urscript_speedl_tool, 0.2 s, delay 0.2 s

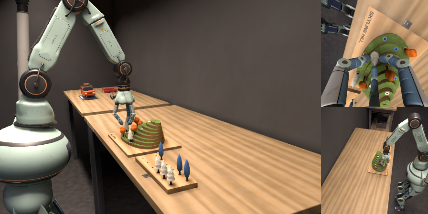R -177 319 1330, 0 100 0, 94 0 33, 27, tips 0 -22 146, 18 11 146, -19 11 147. Base. Camera 397, -1 19 98, 100 4 0

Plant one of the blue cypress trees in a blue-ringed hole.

speedl(in_tool([-0.225, 0.029, -0.048, 0.00, 0.00, 0.00]), a=5)
rq_move(203)
set_thumb([0.000, 0.000, 0.000])
set_index([0.003, 0.005, -0.001])
set_middle([0.000, 0.000, 0.000])
set_base([0.000, 0.000, 0.00])
